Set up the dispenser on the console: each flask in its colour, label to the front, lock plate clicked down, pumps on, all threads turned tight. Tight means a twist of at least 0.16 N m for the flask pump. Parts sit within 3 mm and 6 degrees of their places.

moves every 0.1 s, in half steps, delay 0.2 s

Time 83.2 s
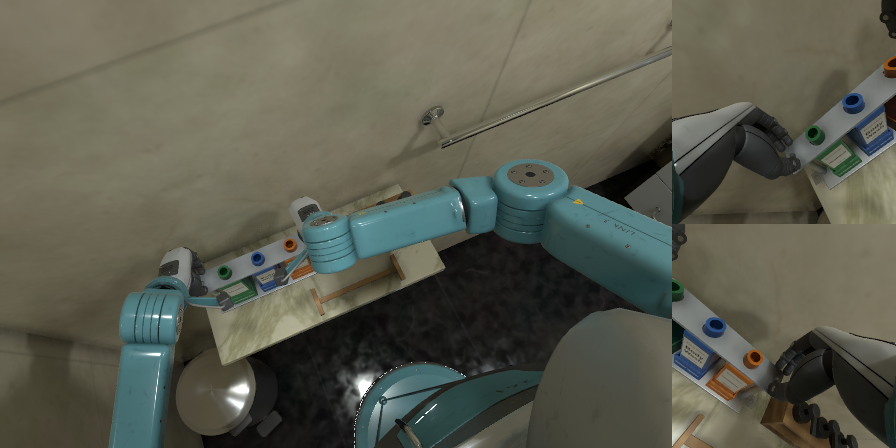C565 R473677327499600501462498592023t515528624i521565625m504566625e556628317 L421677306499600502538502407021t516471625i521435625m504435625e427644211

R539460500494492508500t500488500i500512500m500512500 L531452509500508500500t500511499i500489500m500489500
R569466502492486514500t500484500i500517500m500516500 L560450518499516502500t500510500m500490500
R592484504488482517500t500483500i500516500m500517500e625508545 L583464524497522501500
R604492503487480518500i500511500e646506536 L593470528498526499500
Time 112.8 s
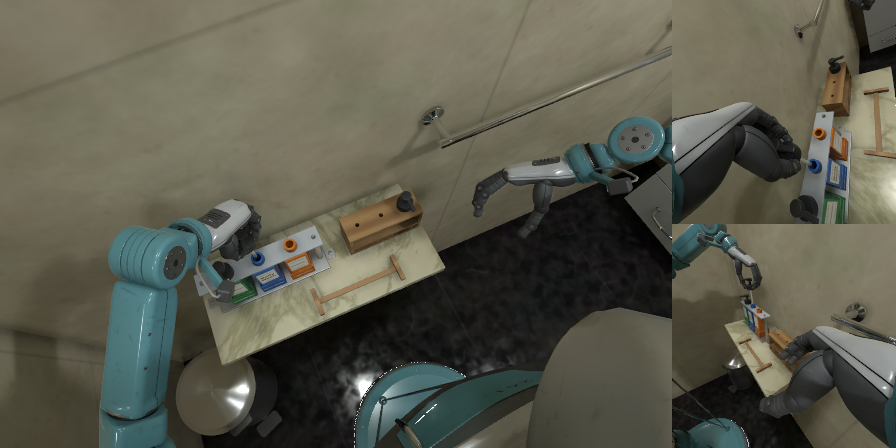C565 R560666326465577446416500554067t515506624i521587625m504588625e654605304 L448657316500600500463500407026t515474624i522433625m504432625e426638231

hold
hold
L500510500503494499500
L499522497503492497500
L499536497503494497500
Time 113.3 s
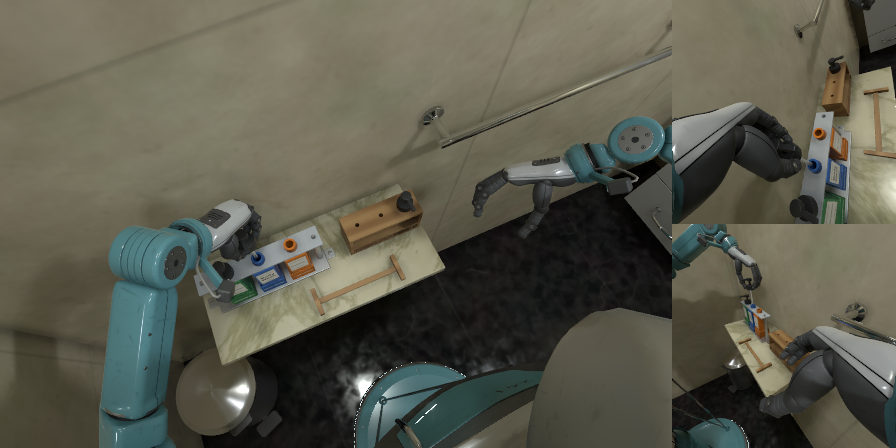C565 R560666326465577446416500554067t515506624i521587625m504588625e654605304 L449658316500600501465501406026t516474624i522433625m504432625e427638230

L501546498
L500552500
L500548500
L500536500
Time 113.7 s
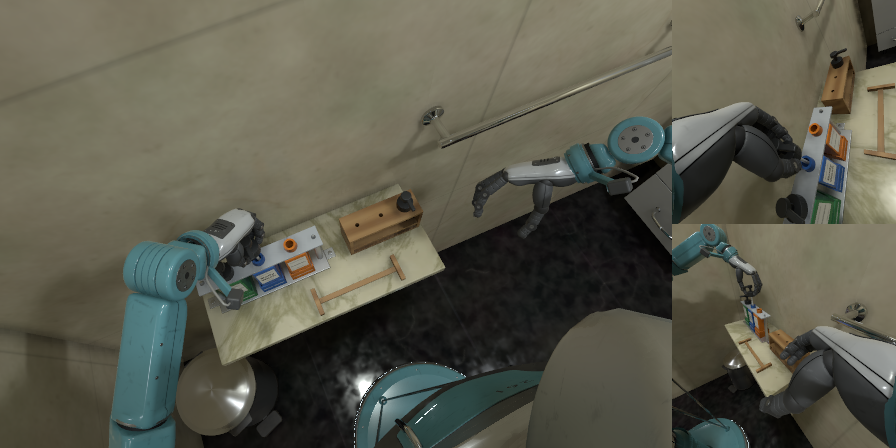C565 R560666326465577446416500554067t515506624i521587625m504588625e654605304 L448667316501600502467502406026t516474624i522433625m504432625e428642226

L500524500
L500512500
hold
hold
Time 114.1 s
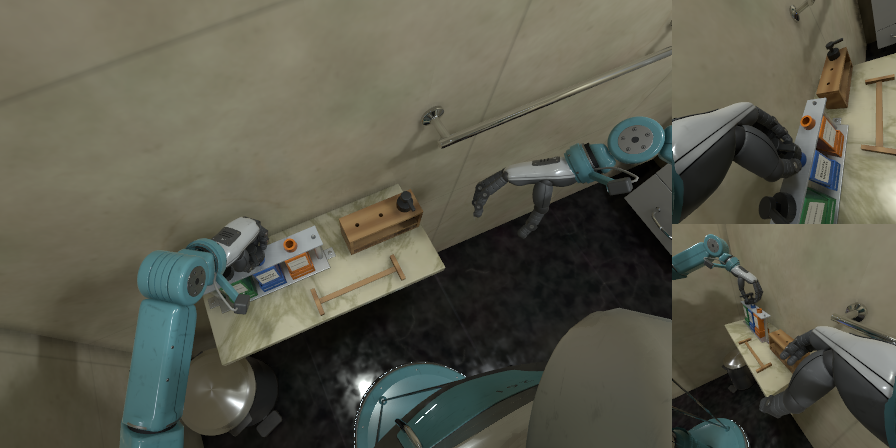C565 R560666326465577446416500554067t515506624i521587625m504588625e654605304 L448672316501600502467502406026t516474624i522433625m504432625e429644225

Lt500485496m500504499
hold
hold
hold
hold
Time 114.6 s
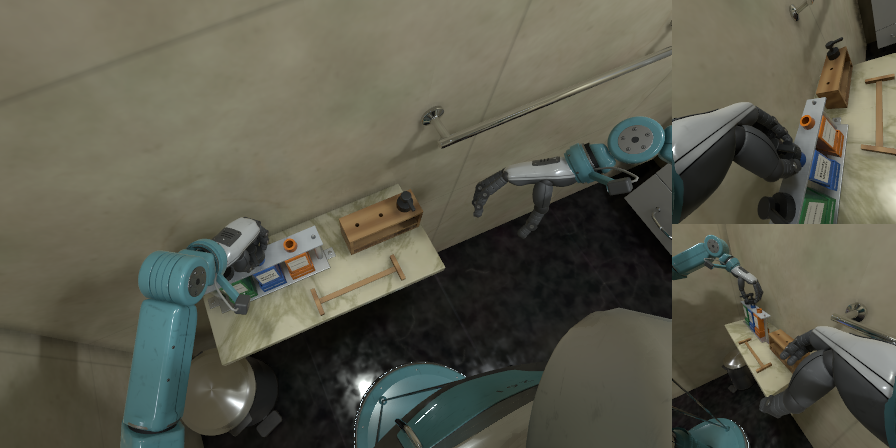C565 R560666326465577446416500554067t515506624i521587625m504588625e654605304 L449672316501600502467502406026t515474624i522433625m504432625e429644225

hold
L500504500
L498508499
L498510499
L500510500
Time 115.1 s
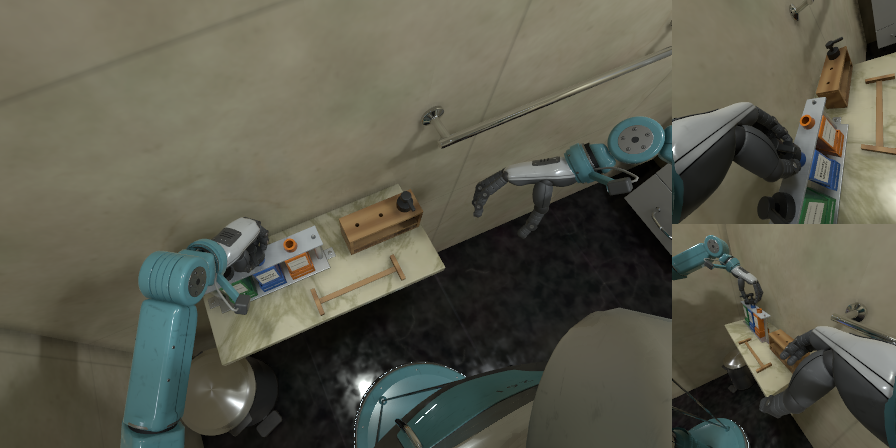C565 R560666326465577446416500554067t515506624i521587625m504588625e654605304 L448673316501600502467502406026t515474624i522433625m504432625e429644225

L500510500
L500508500
hold
hold
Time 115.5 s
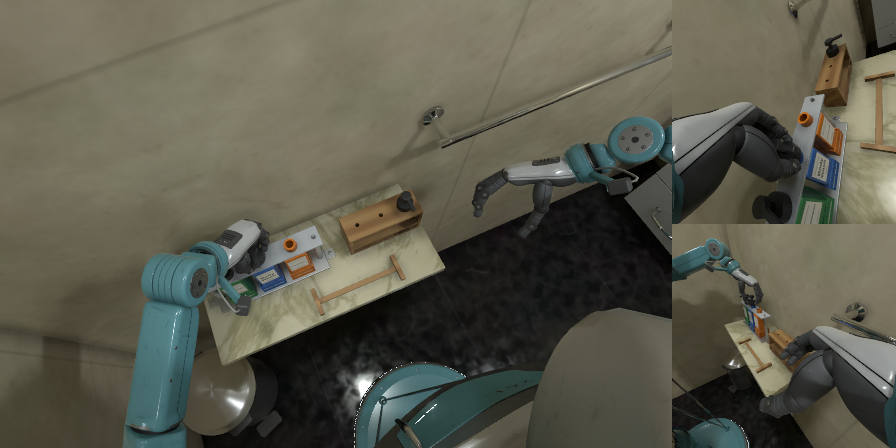C565 R560666326465577446416500554067t515506624i521587625m504588625e654605304 L448675316501600502467502406026t515474624i522433625m504432625e430644224

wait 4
L500506500
L500510500500504500500
L500508500500522500500
L500504500500544500500
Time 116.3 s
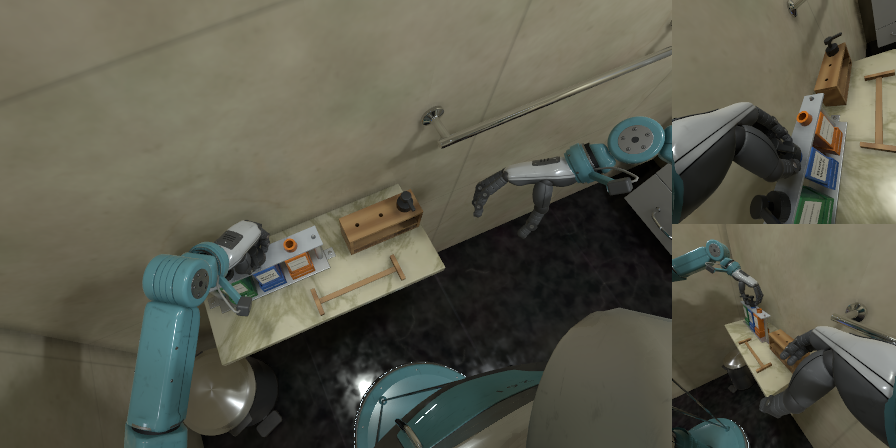C565 R560666326465577446416500554067t515506624i521587625m504588625e654605304 L448676316501600502464502407026t515474624i522433625m504432625e430645224

L498502499497572501500
L496502498497596501500
L496504498500606500500
L498502499501598498500
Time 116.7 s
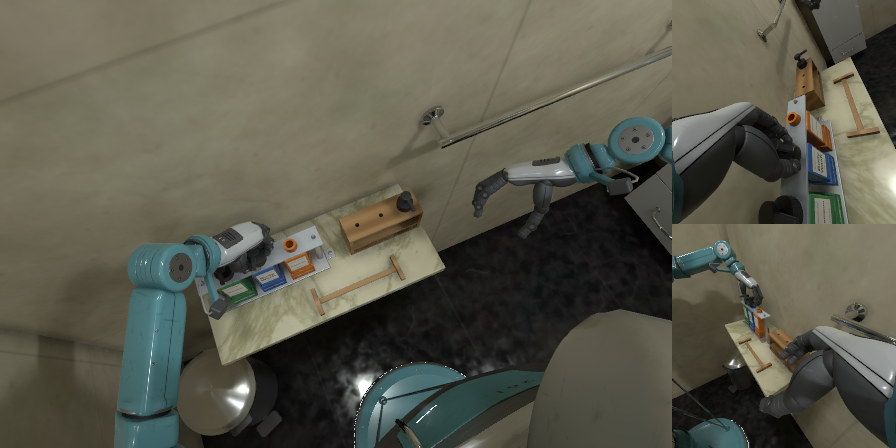C565 R560666326465577446416500554067t515506624i521587625m504588625e654605304 L448677316501600500426501433026t515473624i522433625m504432625e429640232

L498500499500562500500
L500502500500524500500
hold
hold
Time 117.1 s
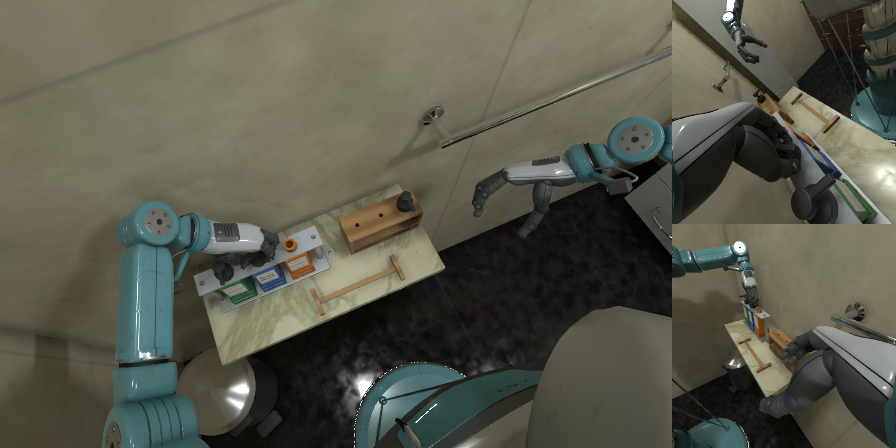C565 R560666326465577446416500554067t515506624i521587625m504588625e654605304 L448677316502600500403502475026t515474624i522433625m504432625e431635244

Lt501489498i499509498m501503499
L500502500499498502500t500496499i499503499m500501499
Lt500501500i500499500m500499500
L500498500500498500500t500501500i500499500m500498500
L500478500t500501500i501498500m500498500
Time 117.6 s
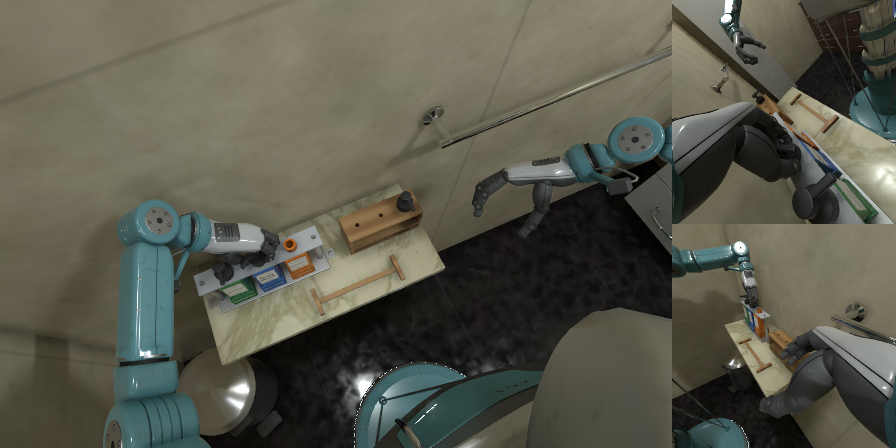C565 R560666326465577446416500554067t515506624i521587625m504588625e654605304 L448677316502600500403502474027t515475624i521433625m504431625e431635244

L498454499503498499500t500502500i500498500m500497500
L495434506509478491500t500505500i500494500m500495500
L493432510513452480500t500506500i500493500m500495500
L501454494517436472500i500495500m500496500
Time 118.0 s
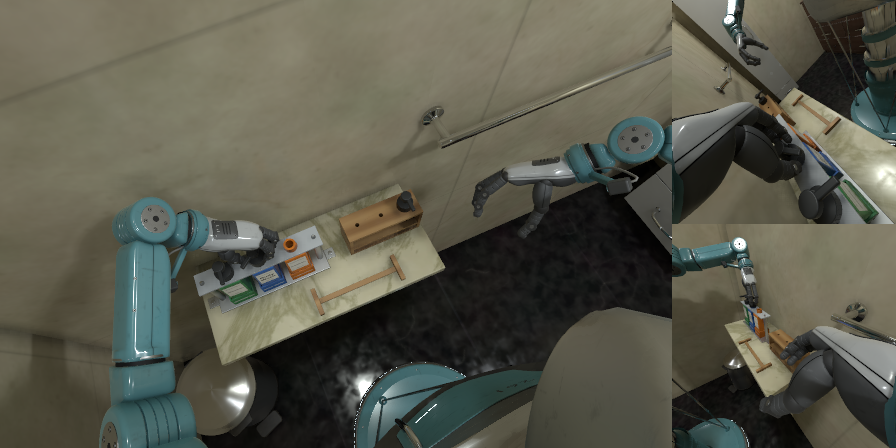C565 R560666326465577446416500554067t515506624i521587625m504588625e654605304 L448670316503600501404503471032t515477624i522430625m504429625e429633242

L517478477519432471500
L537494477518440475500i499499500
L547504488514454482500
L532522497508474488500
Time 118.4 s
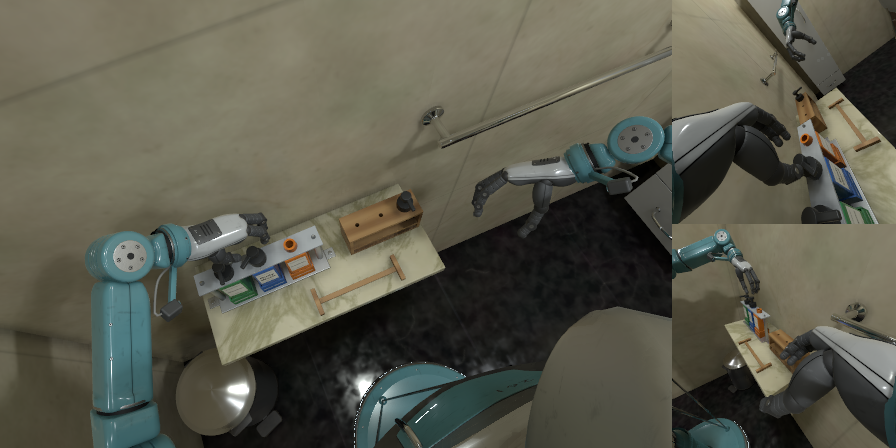C565 R560666326465577446416500554067t515506624i521587625m504588625e654605304 L450662315517597518429525434043t515482624i522424625m504424625e427641222

L506534501
L471524502
L446508504
L442500522
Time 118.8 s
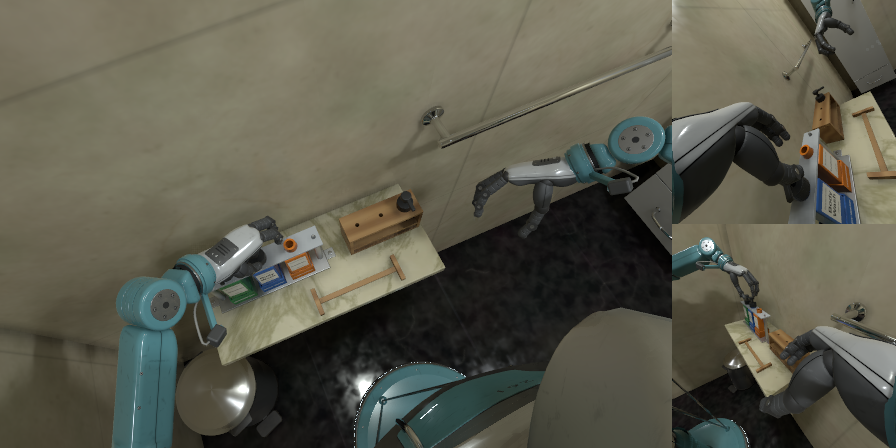C565 R560666326465577446416500554067t515506624i521587625m504588625e654605304 L453666314520594526443533425043t515482624i521424625m504424625e429645216

L457502542
L483502558t499501500
L508502561
L533500550t498501500
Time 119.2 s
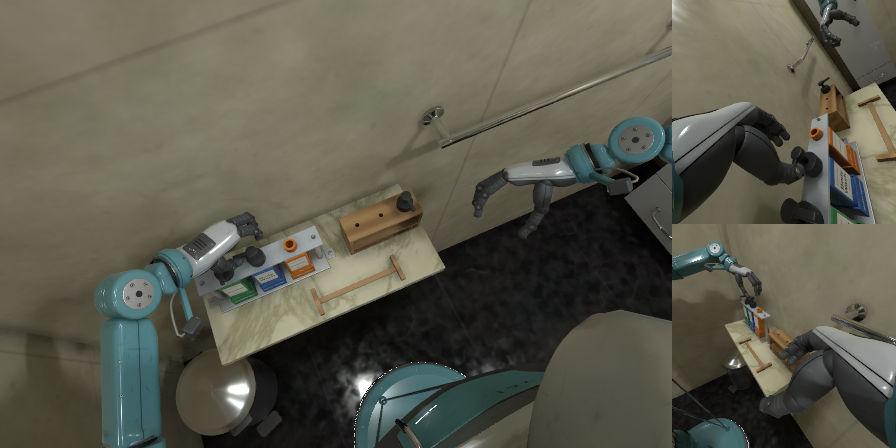C565 R560666326465577446416500554067t515506624i521587625m504588625e654605304 L444667320521594526443533425043t516482624i521424625m504424625e429643225

L552500532t498499500
L560500507
L558500482
L544502456t501497500
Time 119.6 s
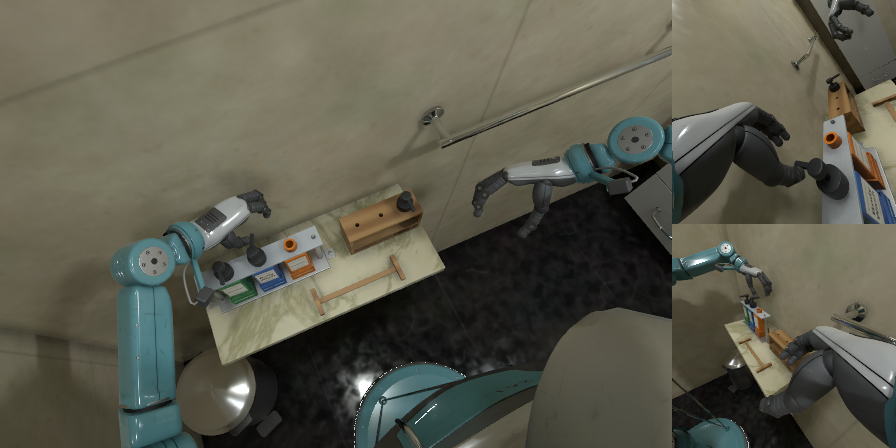C565 R560666326465577446416500554067t515506624i521587625m504588625e654605304 L453667329520595525442532425046t513485624i521424625m504424625e432644231

L522502440t502497500
L495502438500500500500t503499500
L469502447
L448502468t503502500
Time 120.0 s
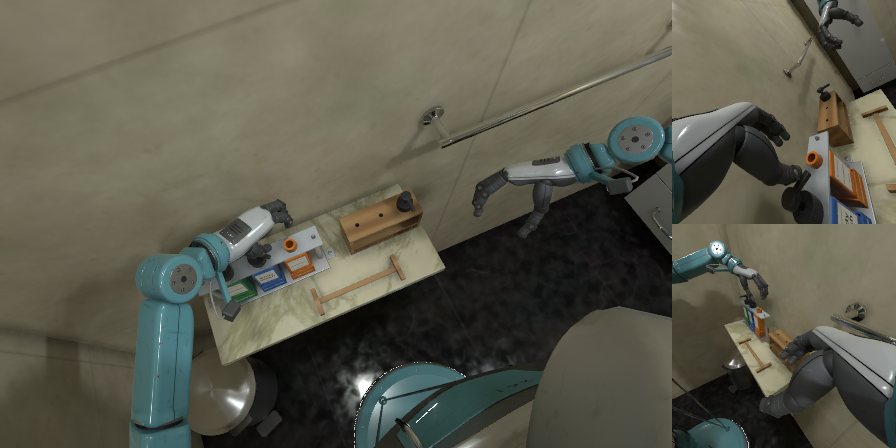C565 R560666326465577446416500554067t515506624i521587625m504588625e654605304 L459667318520595526442533425041t514480624i521424625m504424625e431646220

L438502492t502503500
L441502520
L453502541t499503500
L479500556t498503500
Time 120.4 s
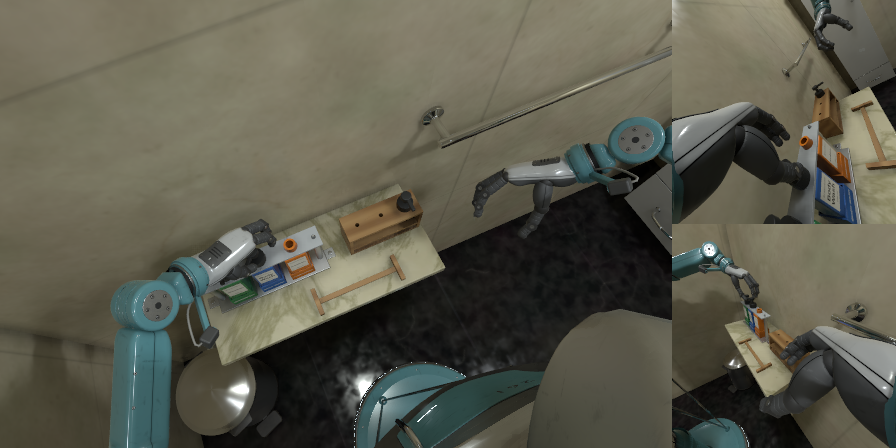C565 R560666326465577446416500554067t515506624i521587625m504588625e654605304 L448667315520595526442533425042t517480624i521424625m504424625e428644218

L503500563t497503500
L529500552
L549500537t497499500
L561502510
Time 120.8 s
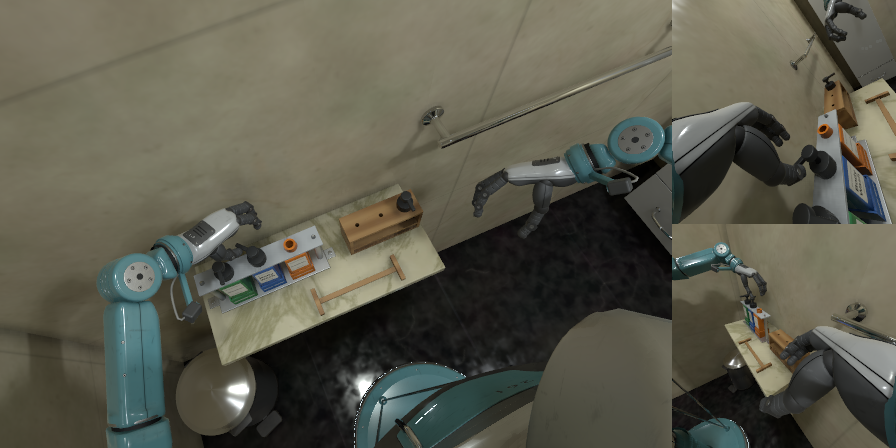C565 R560666326465577446416500554067t515506624i521587625m504588625e654605304 L446667326520595526442533425046t517485624i521424625m504424625e430643230

L559502485t499496500
L547502459
L530498448t502496500
L514482464
